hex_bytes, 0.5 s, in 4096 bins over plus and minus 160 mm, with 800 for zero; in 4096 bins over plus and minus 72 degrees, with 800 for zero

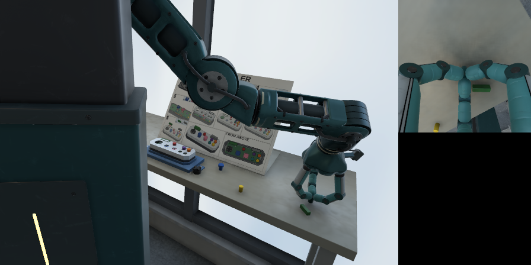R 310 363 480, 0 100 0, -30 0 -95, 6, tips 0 -11 137, 9 5 138, -11 6 137. Base. Camera 376, 2 38 92, 100 -6 0

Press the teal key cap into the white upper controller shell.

800800800800800800FFF8008157F27E57EC7E681B7F37EC800800800
